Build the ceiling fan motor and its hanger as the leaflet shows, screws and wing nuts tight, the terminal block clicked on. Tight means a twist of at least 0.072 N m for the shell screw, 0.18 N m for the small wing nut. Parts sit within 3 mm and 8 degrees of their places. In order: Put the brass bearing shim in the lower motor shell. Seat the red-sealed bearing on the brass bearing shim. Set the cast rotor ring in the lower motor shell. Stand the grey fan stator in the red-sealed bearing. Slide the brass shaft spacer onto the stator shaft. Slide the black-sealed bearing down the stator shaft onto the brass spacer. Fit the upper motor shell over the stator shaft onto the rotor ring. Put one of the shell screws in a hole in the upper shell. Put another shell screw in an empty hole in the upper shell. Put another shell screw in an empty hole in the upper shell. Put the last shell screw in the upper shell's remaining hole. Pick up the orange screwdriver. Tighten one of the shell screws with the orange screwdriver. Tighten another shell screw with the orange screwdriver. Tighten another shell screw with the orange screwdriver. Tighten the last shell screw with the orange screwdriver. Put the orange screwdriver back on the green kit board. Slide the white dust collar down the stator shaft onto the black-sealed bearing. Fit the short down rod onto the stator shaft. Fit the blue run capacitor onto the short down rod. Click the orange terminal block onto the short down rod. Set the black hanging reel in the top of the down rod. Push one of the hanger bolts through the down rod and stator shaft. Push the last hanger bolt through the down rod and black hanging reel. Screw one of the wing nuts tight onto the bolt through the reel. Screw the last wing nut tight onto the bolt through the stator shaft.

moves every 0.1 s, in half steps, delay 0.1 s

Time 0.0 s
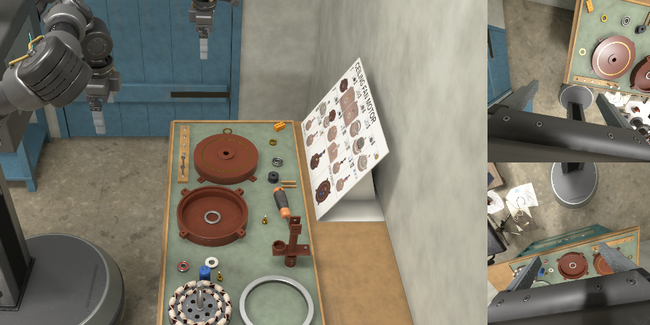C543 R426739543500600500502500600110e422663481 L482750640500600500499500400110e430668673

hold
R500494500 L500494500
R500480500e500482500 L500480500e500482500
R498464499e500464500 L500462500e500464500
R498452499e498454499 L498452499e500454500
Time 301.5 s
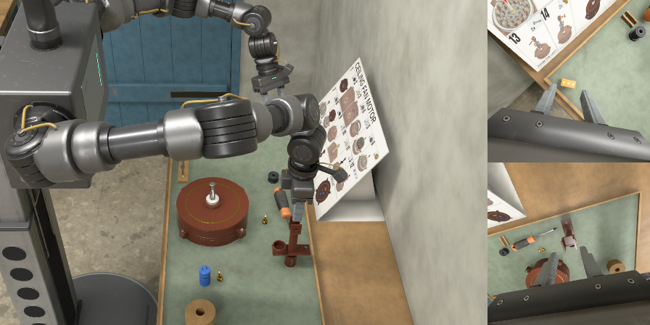C543 R543773498499600500503500400043e500677460 L538806635525590464419499442046e462728672

hold
R497502501500500500500
hold
hold
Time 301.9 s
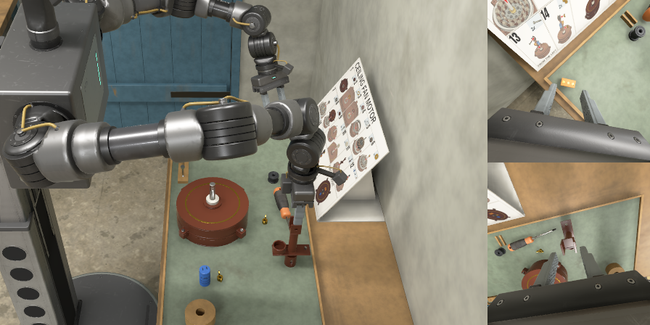C543 R542774498500600500504500400043e500677461 L538806636525590464419499442046e462728672

R500506500
R499514502e506520496
R499528502e509536492
R500542500
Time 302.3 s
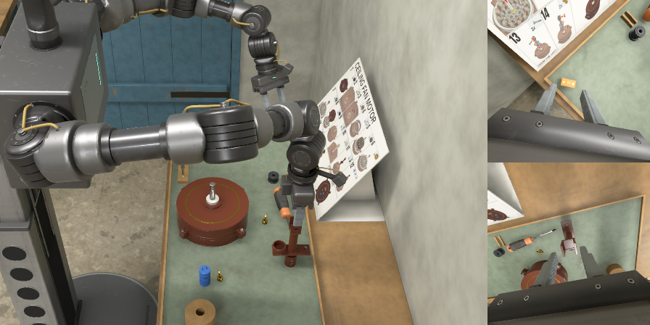C543 R542777499500600500504500400043e501681460 L538806636525590464419499442046e462728672

R501544498
R500536500
R497522501
R500510500
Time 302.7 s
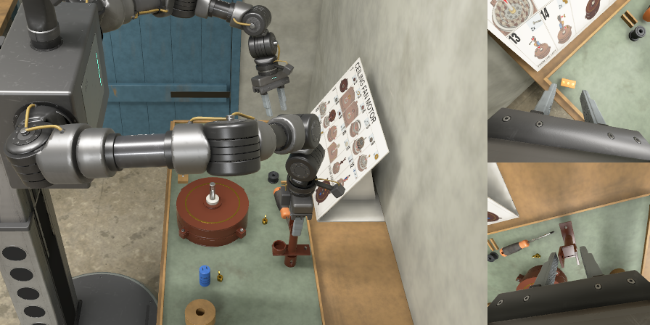C543 R542785499499600500504500400043e502687460 L538806636525590464419499442046e462728672

hold
hold
R498500499
hold
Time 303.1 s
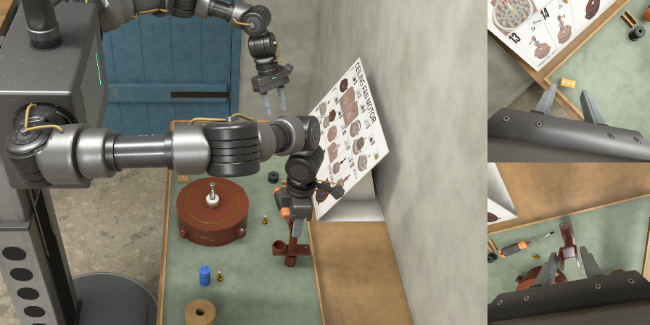C543 R542785498500600500504500400043e502687460 L538806636525590464419499442046e462728672

R500500500500500500460
R500500500500500500460
R500500500500500500460
R500500500500500500465
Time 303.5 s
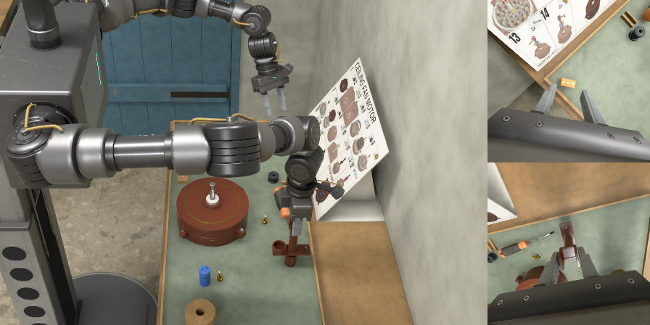C543 R542785498500600500504500400031e502687460 L538806636525590464419499442046e462728672

hold
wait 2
R500494500
R500488500
R500474500
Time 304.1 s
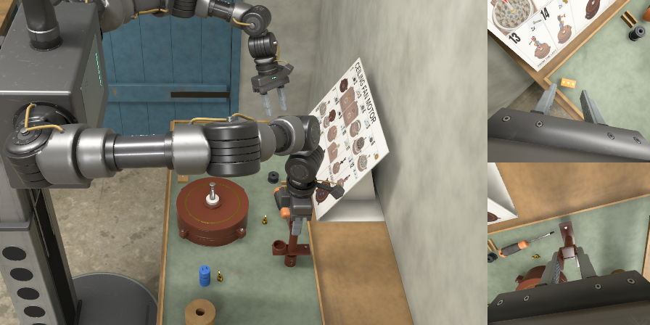C543 R543784498499600500504500400031e502687460 L538806636525590464419499442046e462728672

R498464499
R496452501
R492444506
R481430513
